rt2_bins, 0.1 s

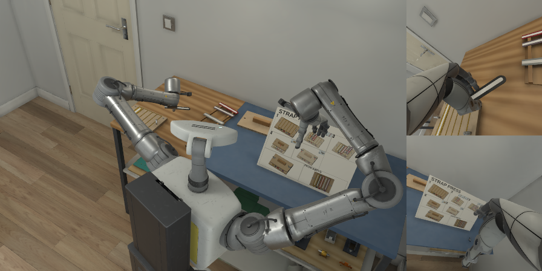R 482 -119 404, -1 0 -100, 100 -5 -1, 104, tips 9 -10 133, 25 112 135, 7 113 135, -11 113 131. L 493 663 104, -3 6 -100, -65 -76 -2, 24, tips 15 -31 134, 26 -72 136, 7 -70 135, -10 -43 69. Base. Camera -507 -574 1258, 54 54 -65, 73 -68 4

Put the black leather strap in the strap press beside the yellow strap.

0 128 128 128 128 128 128 0 128 128 128 128 128 128 128 128 128 128 128 128 114 142 127 130 130 151 204 128 128 128 128 128 128 128 128 128 128 128 128 128 128 128
